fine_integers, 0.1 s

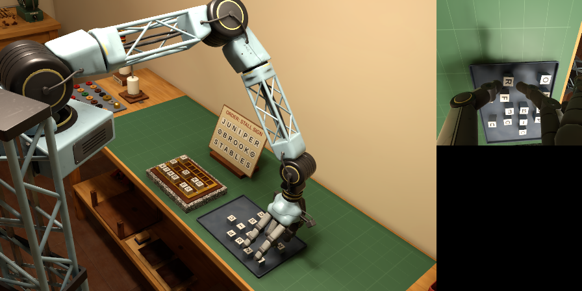R 447 -523 61, -4 3 -100, -87 48 5, 28, tips 0 -27 176, 30 125 157, 0 24 178, -30 122 160. Camera -579 -743 1094, 76 34 -56, 44 -90 5
44713,-52265,6059,15822,-26862,-687,2765,0,-2653,17579,3034,12467,15675,0,2443,17844,-3034,12178,15961

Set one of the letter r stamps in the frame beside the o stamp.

44658,-52370,5939,15743,-26883,-551,2749,0,-2697,17537,3034,12385,15729,0,2434,17850,-3034,12587,15557
